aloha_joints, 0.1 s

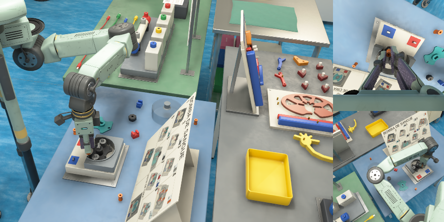R joints 27 103 79 111 74 95 59, 268 -447 100, 0 0 -100, 33 94 0, 10. Torso joints 616. Base. Camera 41 -1254 975, 41 63 -66, 86 -50 6
[0.479, 1.799, 1.381, 1.930, 1.291, 1.666, 1.034, 0.09, 0.616, 0.000, 0.000, 0.000]

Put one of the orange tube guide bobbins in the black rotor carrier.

[0.477, 1.789, 1.394, 1.939, 1.305, 1.655, 1.031, 0.00, 0.616, 0.000, 0.000, 0.000]
